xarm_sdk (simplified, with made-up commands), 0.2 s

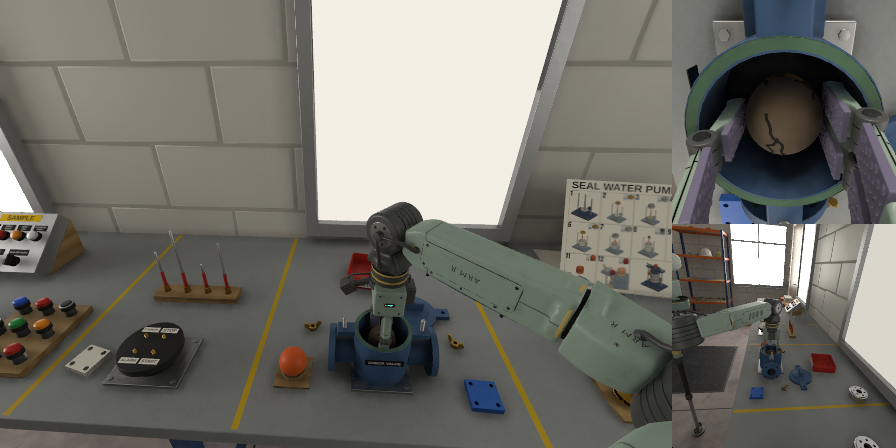R 675 -58 884, 0 1 -100, 100 0 0, 53. Base. Camera 247 6 1366, 88 6 -48, 6 -100 0
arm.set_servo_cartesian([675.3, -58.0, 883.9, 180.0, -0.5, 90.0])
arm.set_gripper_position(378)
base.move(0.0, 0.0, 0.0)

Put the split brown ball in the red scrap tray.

arm.set_servo_cartesian([674.6, -58.0, 883.8, 180.1, -0.5, 90.1])
arm.set_gripper_position(345)
